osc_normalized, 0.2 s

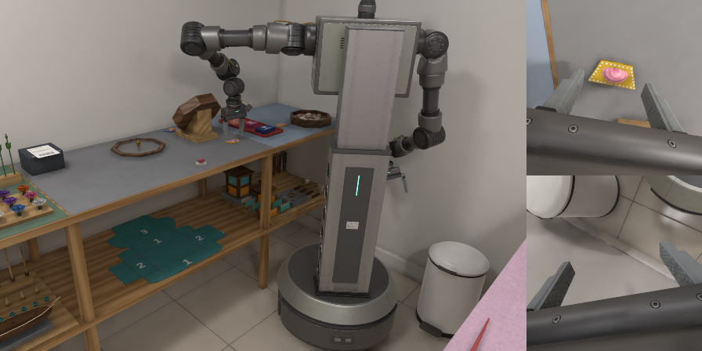R 259 -277 535, -29 -31 -90, 8 93 -35, 110. L 206 500 826, 0 0 -100, -67 74 0, 75. Base. Camera -1609 326 1423, 91 2 -40, 3 -100 3

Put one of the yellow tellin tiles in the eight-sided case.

[0.000, 0.000, 0.000, 0.000, 0.000, 0.000, -1.00, -0.004, -0.001, 0.003, 0.000, 0.000, 0.000, -0.35, 0.000, 0.000, 0.000]
